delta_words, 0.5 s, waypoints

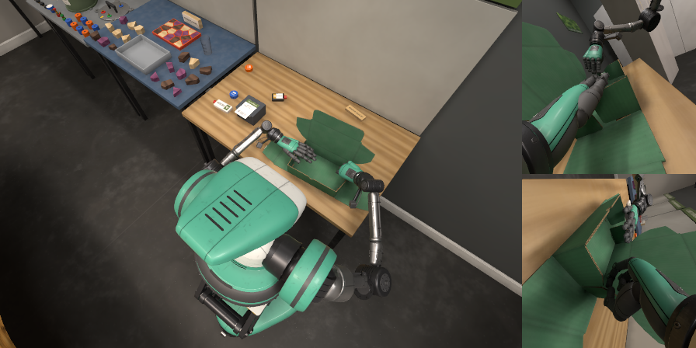R 348 1064 577, 32 84 45, -79 -3 61, 0, tips 16 41 102, 22 52 106, 7 44 65, -10 42 58, -22 41 52. L 127 1108 675, 37 86 -34, -76 49 43, 29, tips 55 -104 74, 27 -143 97, 4 -153 102, -18 -144 98, -40 -122 85. Base. Camera 1124, -3 88 48, 100 4 0

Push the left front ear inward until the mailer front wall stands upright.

R right 1 down 5 away 2 tipaway 0t502500502i499499500m500500496r500501498l500501497 L right 2 down 6 away 2 tipnear 3 tipleft 2 open 1t499500501i500500500m500499500r500500500l500500500 B500500500
